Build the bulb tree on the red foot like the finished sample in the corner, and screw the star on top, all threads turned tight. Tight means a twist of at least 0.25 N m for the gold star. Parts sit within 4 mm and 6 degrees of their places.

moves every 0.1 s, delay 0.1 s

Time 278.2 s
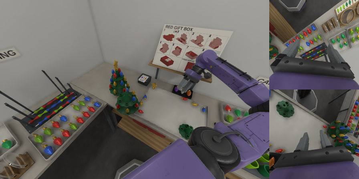C546 R582605351464588468411457482040e621567288 L363571277501600500404501473094e392522199 E472546

R551514495507461480500
R552516496505462479500
R552518497503462478500
R553520499502463477500
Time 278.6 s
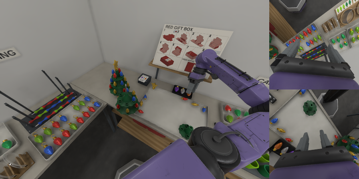C546 R595608349492594467417475450040e622567287 L363571277501600500404501473094e392522199 E472546

R554524502500463477500e503506493
R555528504498465476500
R555534507496466476500
R555540510494468475500
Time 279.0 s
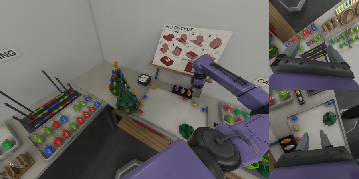C546 R612615349526592471438494422040e622569285 L363571277501600500404501473094e392522199 E472546

R553548516494472477500
R551556521493476478500
R546563527494481482500
R541568531495485486500
